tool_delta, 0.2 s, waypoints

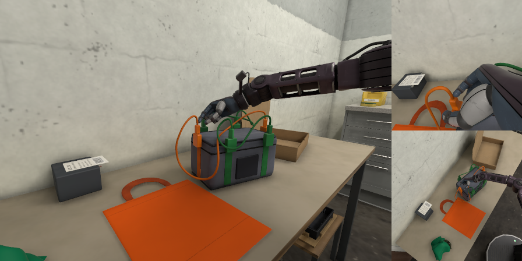R 26 105 594, -67 60 -43, -51 4 86, 16, tips 13 19 104, 12 59 106, 6 36 63, -8 34 55, -18 33 50. Base. Camera 314, 0 22 97, 100 -1 0

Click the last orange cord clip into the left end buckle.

R507499470500500500499t500499500i499498499m500500499r500500500l500500500 B500500500
